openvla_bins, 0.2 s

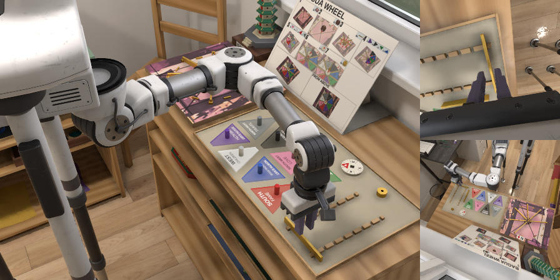R 214 195 1113, 4 76 65, -87 35 -35, 19. Base. Camera 939, -4 -76 -65

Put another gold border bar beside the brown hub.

128 133 133 128 128 128 44 128 128 128
